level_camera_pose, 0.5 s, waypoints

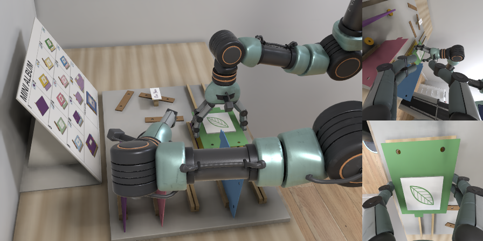R 125 693 923, 1 100 0, -98 1 -18, 113, tips 0 -66 146, 12 64 147, -12 64 147. L -12 531 683, 18 41 89, 31 -88 34, 23, tips 0 21 146, 12 -20 146, -12 -20 147. Base. Camera 1554, 2 59 81, 100 -3 0
R531673481501600500402501482113t500500500i500500500m500500500 L497633421518541589531412534023t500500500i500500500m500500500 B500500500

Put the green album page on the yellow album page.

R531678481501600500402501482098t500526502i500480502m500481502 L497633421518541589531412534024m500499500
